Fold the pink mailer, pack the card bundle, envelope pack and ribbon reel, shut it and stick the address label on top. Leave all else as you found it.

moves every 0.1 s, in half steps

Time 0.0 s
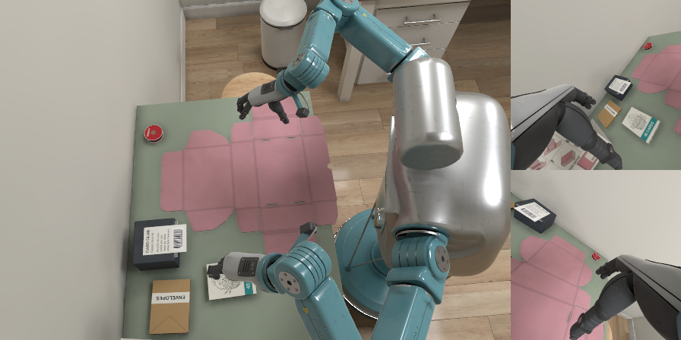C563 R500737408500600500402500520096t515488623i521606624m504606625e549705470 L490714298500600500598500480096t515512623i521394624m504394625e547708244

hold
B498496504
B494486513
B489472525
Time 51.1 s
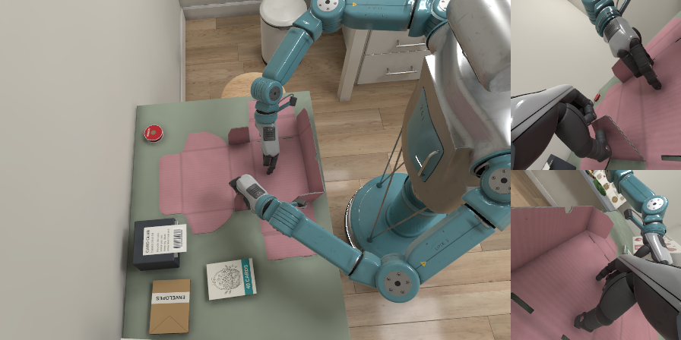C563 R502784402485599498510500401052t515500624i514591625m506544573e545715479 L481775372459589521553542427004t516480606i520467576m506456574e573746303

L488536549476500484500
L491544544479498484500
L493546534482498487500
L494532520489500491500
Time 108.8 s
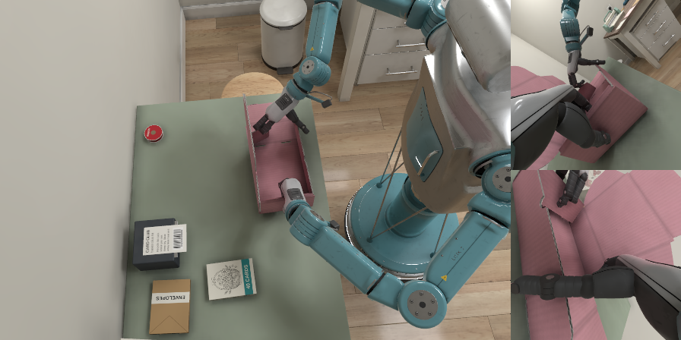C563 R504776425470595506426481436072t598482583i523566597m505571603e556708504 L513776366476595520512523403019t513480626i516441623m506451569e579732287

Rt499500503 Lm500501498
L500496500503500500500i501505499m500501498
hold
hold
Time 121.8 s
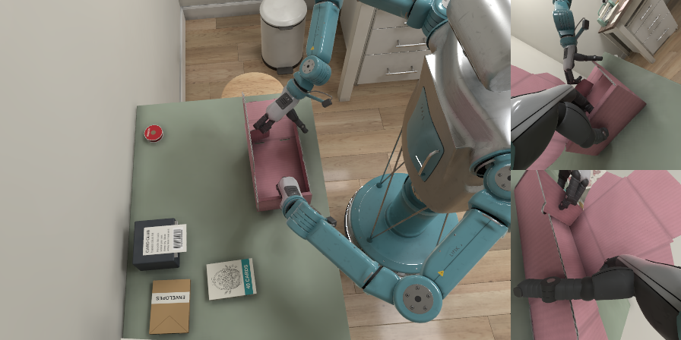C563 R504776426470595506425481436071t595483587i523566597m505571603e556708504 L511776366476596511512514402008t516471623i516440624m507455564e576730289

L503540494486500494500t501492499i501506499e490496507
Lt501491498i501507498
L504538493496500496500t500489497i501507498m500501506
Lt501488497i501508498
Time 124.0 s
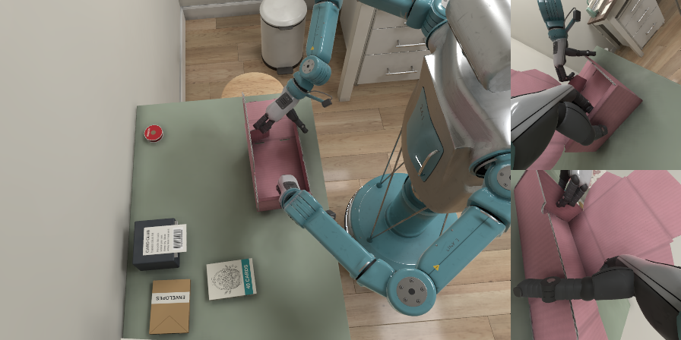C563 R504776426470595506425481436071t595483587i523566597m505571602e556708504 L511777365477597499512502401000t516467623i518449623m506454561e572726291

Lt503471487i504521488
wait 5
L503534492t502477490i503515492m501501501
L504536493503500497500t502481493i502511495
L503536494t501484495i501508497
L504538496503500497500t501486496i501506498
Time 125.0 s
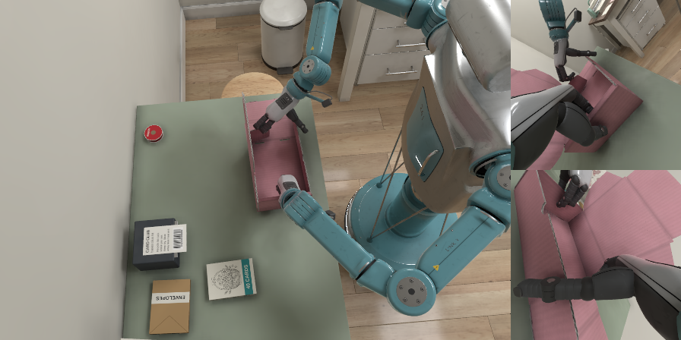C563 R504776426470595506425481436071t595483587i523566597m505571602e556708504 L511777365478598500512503401001t516468623i517449622m506453561e572727291

L504540496504500499500t501487496i501504498
L504542496t501488497i501503499
L504544496503500497500t501488497i500502499m500501502
L504546496t501488497i500501500
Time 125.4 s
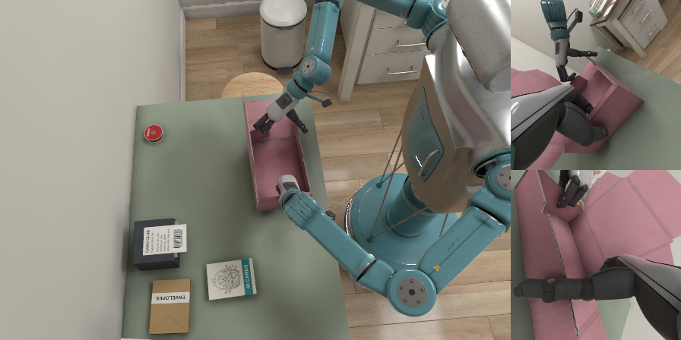C563 R504776426470595506425481436071t595483587i523566597m505571603e556708504 L511777366477597502512505401003t515470624i518450622m507454560e573727291

Lt501488497
Lt501488497
Li500500499
Lt501488497
Li500499500
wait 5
L504544493503502497500t501483495i500505498
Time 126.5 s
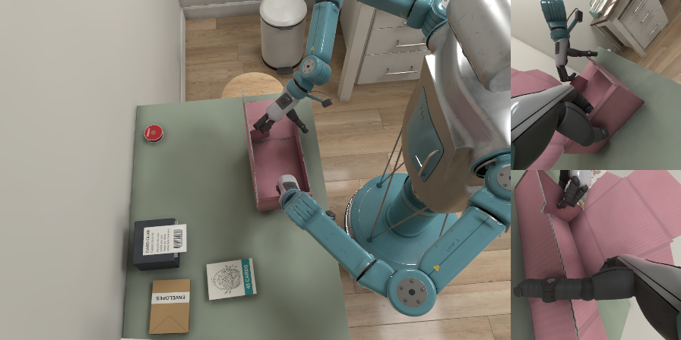C563 R504776426470595506425481436071t595483587i523566597m505571603e556708504 L511777366477597502513505401005t515471624i517449622m506454559e573728291

L504544493504502496500t502481494i501507497
L506546492506500497500
L505548490506500497500
L505550490
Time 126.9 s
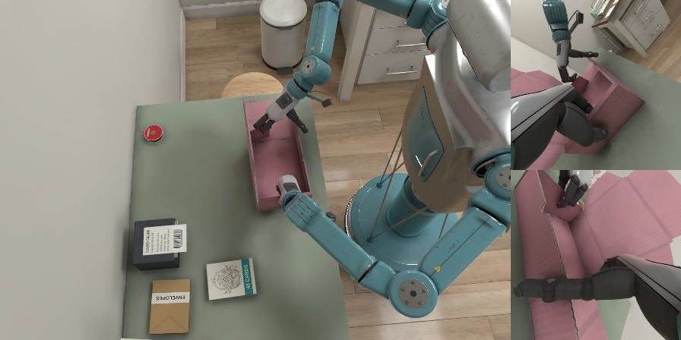C563 R504776426470595506425481436071t595483587i523566597m505571603e556708504 L511777366476597505512508401004t515471624i518451621m506454560e573728291

L506552492
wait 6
L505556490
L505558490
hold
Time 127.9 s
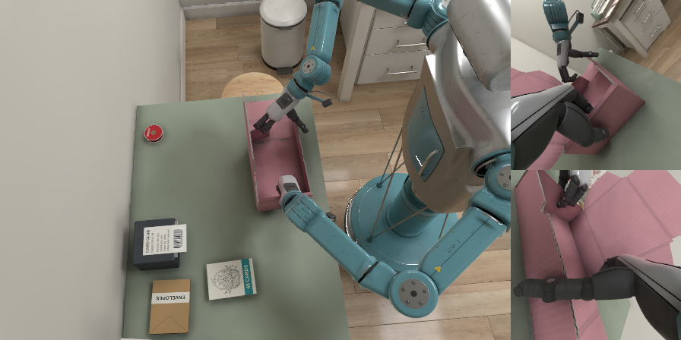C563 R504776426470595506425481436071t595483587i523566597m505571603e556708504 L511777366476597505512508401004t516472624i518451621m506454559e574728291

hold
hold
L505562490
L505564490
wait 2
R493504498500500500500 L493504498500500500500
hold
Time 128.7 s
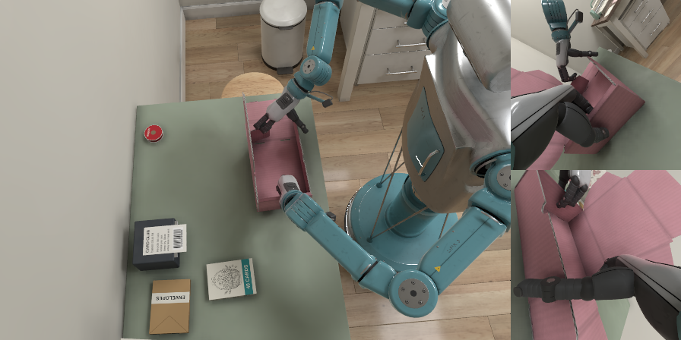C563 R504775426469595506426480436071t595483587i523566597m505570603e556709504 L511777366476597502512505401003t516471624i518451622m506454560e573728291

hold
L503508500i501506497
hold
R500508500
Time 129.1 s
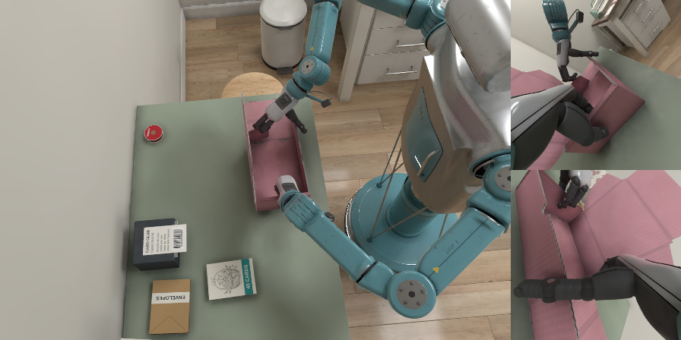C563 R504775426470595506426480436070t594483587i523566597m505569603e557708504 L510777366475597504512507401003t516470624i517451622m506454561e573728291

R503512500503502494500 L501508501501500499500
R504514502504502493500
R504516502
hold
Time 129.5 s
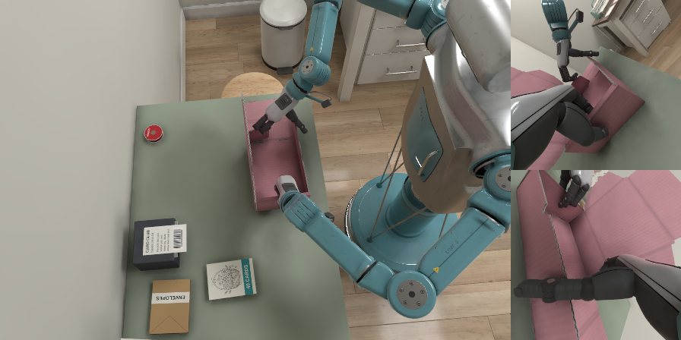C563 R504775426471595508425482436070t594483587i523566597m505570602e556708504 L510777366476597504512507401003t516470624i517451622m506454561e573728291

hold
Lt501482494
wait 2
L507512499506502495500t501485496i501503499
L511514498510504493500t500487497i500502500
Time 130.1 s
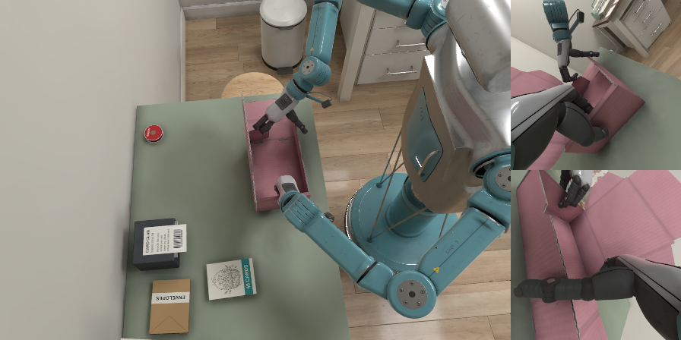C563 R504776426471595507425482436071t594483587i523566597m505570602e556708504 L510777366476597504512508401003t516470624i517451622m506454561e574729291

L510516499509502495500t501488497i500501500
L506518497506500497500t501489497i499500500
Li500499500
Lt502490497
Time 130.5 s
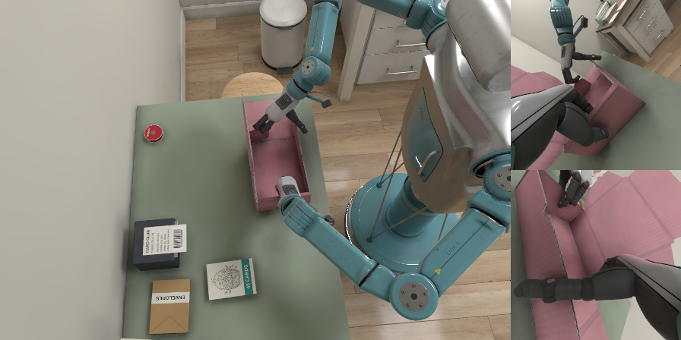C563 R504776426470595507425482436071t594483587i523566597m505570602e556708504 L511777366478597510512513401006t515472625i517449623m506453561e575730290

L504518499t502490498
Lt502491498
hold
hold
L504518499501500499500
Li500499500
hold
Lt501490498i499498501
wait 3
L507514496t502487497i501503499m500502502
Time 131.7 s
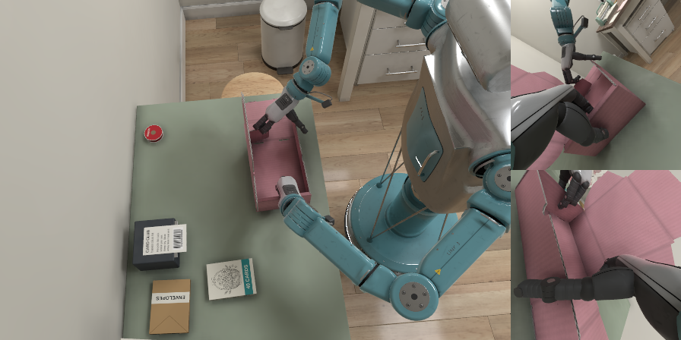C563 R504776426470595507425482436071t594483587i523566597m505570602e556708504 L511777366478597510512513402007t514472625i517446624m506453561e575730290

L510512496t503477492i503513494m500502503
L507508496503498497500t504467486i504522488
L504506496504498499500t505467485i504521488m500502502
L504504496508500500500t505465485i503520489m500502501
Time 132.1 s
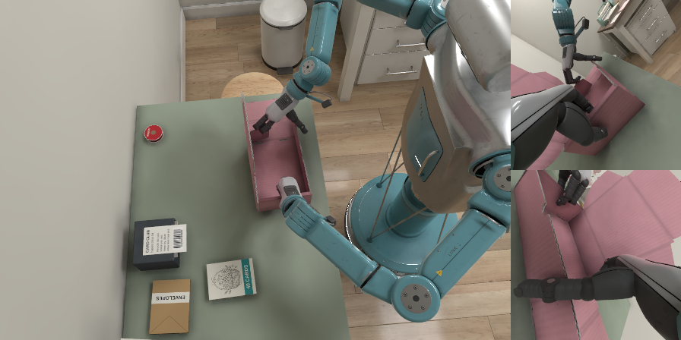C563 R504776426470595507425482436071t594483587i523566597m505570602e556708504 L512777366478597511513514402002t514469624i518451622m506453562e575730289

L504504496514500500500
L503506494
L502508496
L502514496500502500500t506466485m500502500
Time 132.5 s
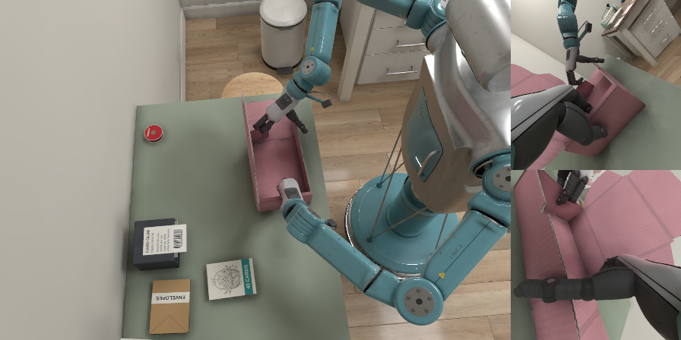C563 R504776426470595507425482436071t594483587i523566597m505570602e556708504 L512776365477596516513519403002t514469624i517451622m506453562e577731288

L502518496499502499500
L502522496494500497500
L502524493493500498500
L502524493496500498500
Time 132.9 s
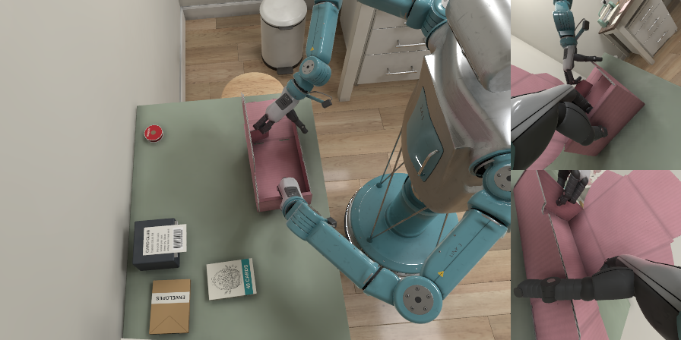C563 R504776426470595507425482436071t594483587i523566597m505571602e556708504 L512777365477596512512516402002t514469624i517450622m506453562e576730289

hold
hold
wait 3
L506530495499500496500
L507536496497498497500
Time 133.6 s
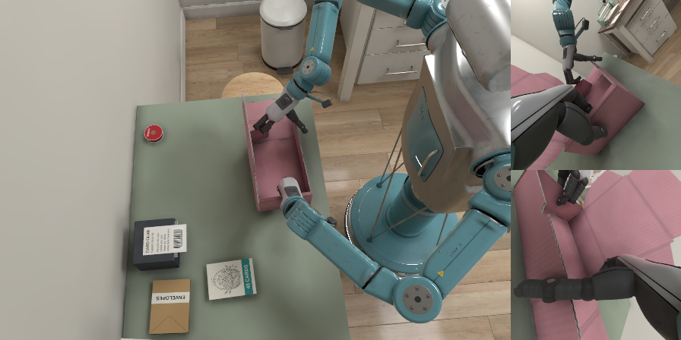C563 R504776426470595507425482436071t594483587i523566597m505571602e556708504 L512777365477597512513515402002t514469624i517451622m506453562e576730289

L507542496
L507546496499500496500
L507552496496500496500
L507556496496502496500
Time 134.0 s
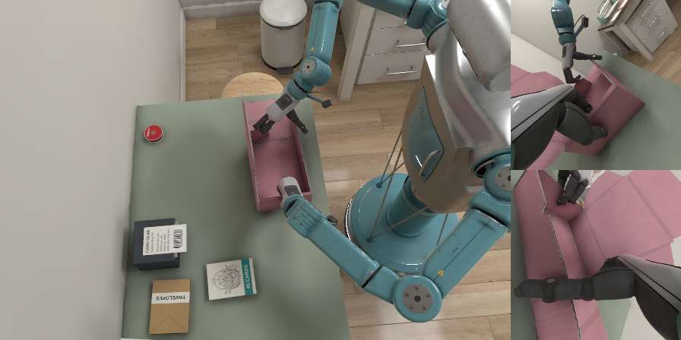C563 R504776426470595507425482436071t594483587i523566597m505571603e556708504 L512777366476597510514513402002t514469624i517451622m506454561e576730289

L509560495495502494500
L509562495495502494500
L509564495495502494500
R494504500500500500500 L496504498501500499500
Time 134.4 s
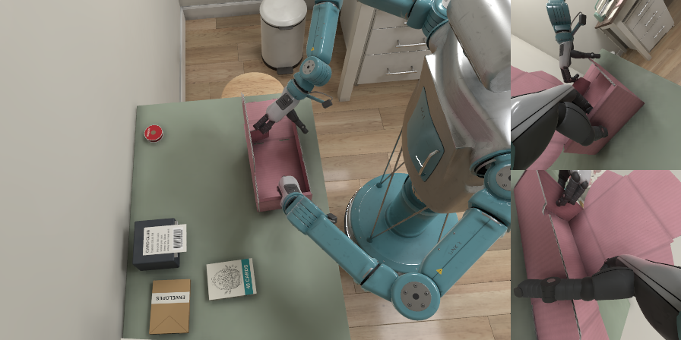C563 R504776426470595507425482437071t594483587i523566597m505571603e556708504 L512777366477597506514510401002t514469624i518452622m506454560e575729290

hold
R497504500 L494506500t505467485i505521488
hold
Rm500499500
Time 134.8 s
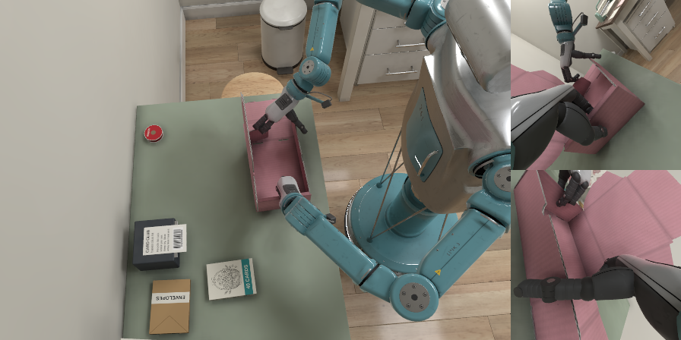C563 R504775426470595507425481437070t594483587i523566597m505570603e556709504 L511777365477597507514511402001t514469624i517451622m506454561e575730290

R501508501502500496500
R503512503
R503514503503500494500
R503514503
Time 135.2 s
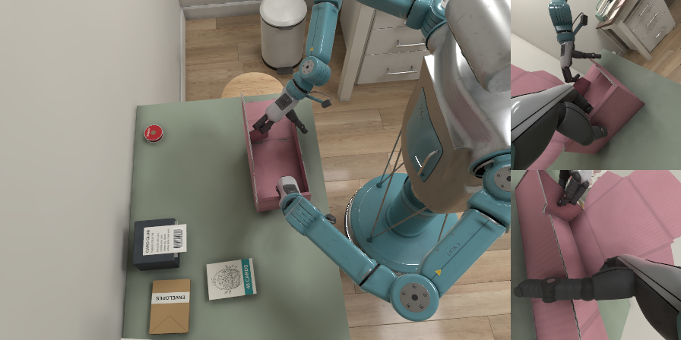C563 R504776426470595507425482436071t594483587i523566597m505570602e556708504 L511777365477597508514511402001t514469624i517451622m506454561e575730290

R503514503
hold
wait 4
L503504500503502500500t504473490i503515492
L504500502508502500500t503479493i502509496
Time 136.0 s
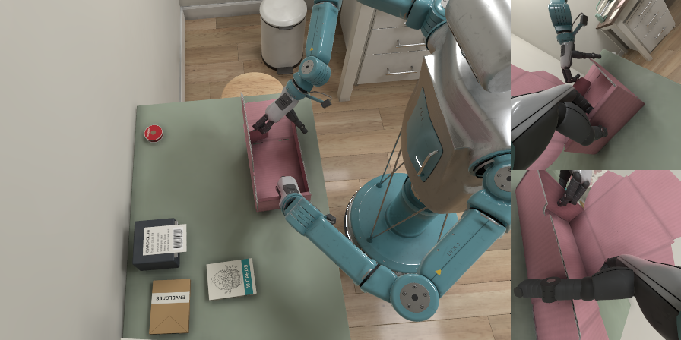C563 R504776426471595508425482436071t594483587i523566597m505570602e556708504 L511777365477597508514512402001t514469624i517451622m506454561e575730290

L504500502514502500500t502483495i501506498
L503498500516502502500t502486496i500503499
L500500500510500502500t502487496i499502499
L499500501506500500500t502489497i500501499
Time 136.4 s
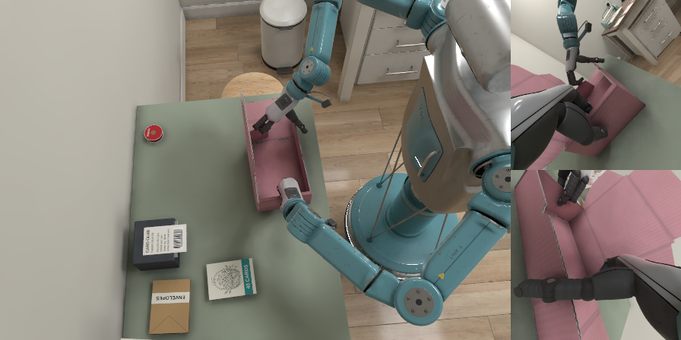C563 R504776426471595508425482436071t594483587i523566597m505570602e556708504 L512776366477596516513520403003t514470625i517449623m506454562e578732288

Lt502490498i500500499
Lt502491498
Lt502492498i500499500m500501501
hold
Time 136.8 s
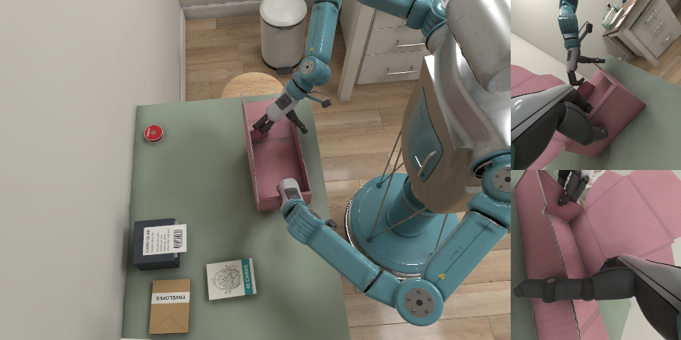C563 R504776426471595508425482436071t594483587i523566597m505571602e556708504 L512776366477596518513521403004t514470625i517448623m506454562e578732288

Lt501492498m500501502
R503508503 Lt501493498
R504504504 Lm500501502
R506502503 Li500501500m500501502
